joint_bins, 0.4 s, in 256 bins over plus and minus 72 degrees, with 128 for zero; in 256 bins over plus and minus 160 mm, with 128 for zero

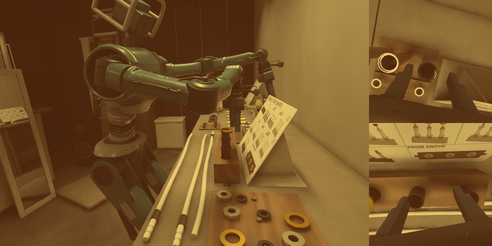R joints 74 17 -76 94 -105 100 64, 442 -17 167, 1 1 -100, 19 -98 -1, 72. L joints 93 37 -85 58 -97 83 21, 650 307 251, 26 0 -96, 0 -100 0, 56. Torso joints 415. Base. Camera 394 -874 388, -18 96 -23, 98 16 -7

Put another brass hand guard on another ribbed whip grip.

125 152 130 132 129 124 109 167 128 128 128 128 128 128 128 130 128 128 128 128
